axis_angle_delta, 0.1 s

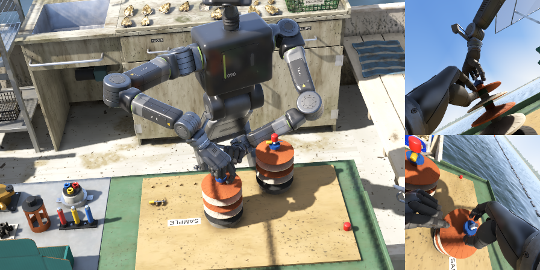R 492 -257 210, 0 0 -100, 78 63 0, 46, tips 15 16 125, 24 78 125, 6 78 125, -10 40 66, -21 39 60. L 438 -223 172, 81 -54 -21, -17 11 -98, 0, tips 15 -40 124, 17 -53 125, 7 -45 63, -10 -43 56, -22 -42 51. Base. Camera 1807 -693 1538, -74 22 -64, 34 94 -8

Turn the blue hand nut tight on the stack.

right position: 0.0 -0.1 -0.1; rotation: 0.00 0.00 1.00 22.0; thumb: 0.0 0.0 -0.1; index: 0.0 0.1 0.0; middle: 0.0 0.0 0.0; ring: 0.0 0.0 0.0; little: 0.0 0.0 0.0
left position: 0.0 -0.1 -0.2; rotation: 0.70 0.71 -0.14 0.6; thumb: 0.3 -3.0 -1.5; index: 0.8 3.5 -2.2; middle: 0.0 0.0 0.0; ring: 0.0 0.0 0.0; little: 0.0 0.0 0.0
base: 0.0 0.0 0.0
